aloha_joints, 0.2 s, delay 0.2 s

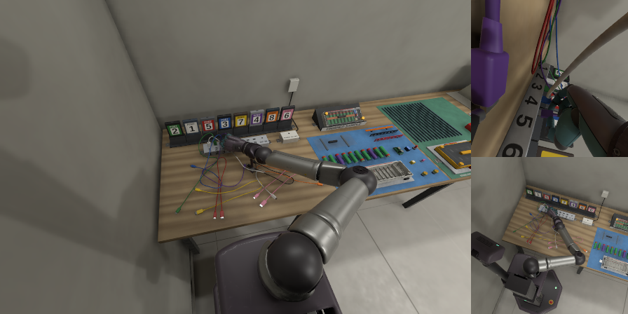R joints 60 99 68 97 81 10 106, 671 47 58, 94 6 -33, -1 99 15, 2, tips 13 34 106, 19 58 109, 7 46 63, -10 44 55, -22 42 51. Torso joints 684. Base. Camera 15 137 763, 60 -12 -79, -19 -98 0
[1.039, 1.729, 1.193, 1.694, 1.406, 0.176, 1.855, 0.02, 0.013, 0.034, 0.106, 0.019, 0.058, 0.109, 0.007, 0.046, 0.063, -0.010, 0.044, 0.055, -0.022, 0.042, 0.051, 0.684, 0.000, 0.000, 0.000]

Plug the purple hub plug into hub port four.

[1.004, 1.655, 1.140, 1.674, 1.400, 0.222, 2.032, 0.00, 0.020, 0.057, 0.092, 0.023, 0.035, 0.092, 0.007, 0.046, 0.063, -0.010, 0.043, 0.056, -0.022, 0.041, 0.051, 0.684, 0.000, 0.000, 0.000]
